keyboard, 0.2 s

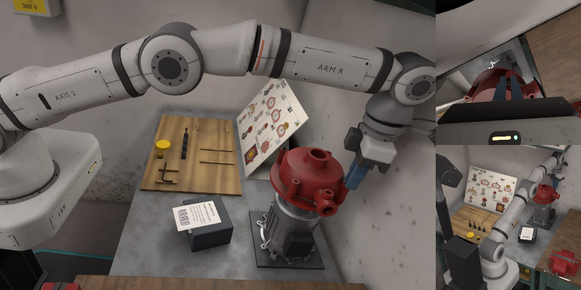R 318 349 403, 0 100 0, -32 0 -95, 9. Base. Camera 637, 6 58 81, 99 -11 0

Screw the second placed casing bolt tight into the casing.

> q1 x9
